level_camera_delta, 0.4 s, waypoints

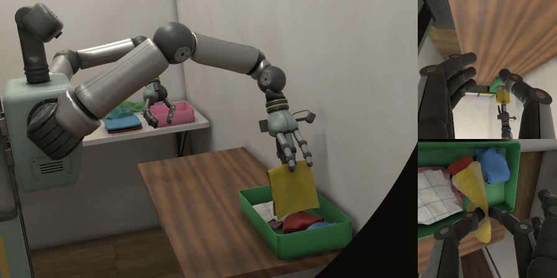R 167 499 1420, 11 92 -37, 24 -39 -89, 0, tips 0 -12 145, 23 78 145, 0 6 146, -23 77 145. L -220 496 2035, 18 82 -55, 95 0 30, 33, tips 0 27 145, 23 -24 147, 0 -25 147, -23 -24 147. Base. Camera 686, -3 27 96, 100 9 0

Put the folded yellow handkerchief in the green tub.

R503509486500500500499t500509496i500500500m500488494r500500500 L500500500500500500501t500499500i500501500m500500500r500500500 B500500500
